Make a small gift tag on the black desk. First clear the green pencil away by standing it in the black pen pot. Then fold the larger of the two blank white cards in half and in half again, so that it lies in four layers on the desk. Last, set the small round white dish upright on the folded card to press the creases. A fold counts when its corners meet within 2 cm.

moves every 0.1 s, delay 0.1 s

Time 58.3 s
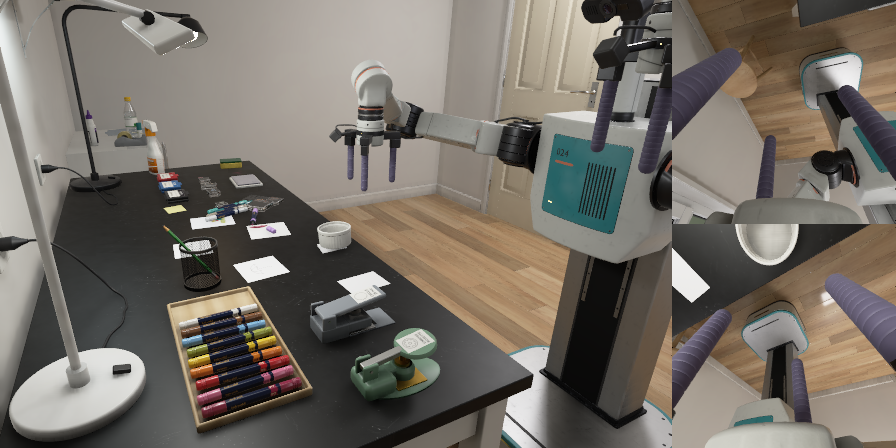C521 R524579528500600500428500570113e559550613 L598531384500600500456500590116e694491383

done
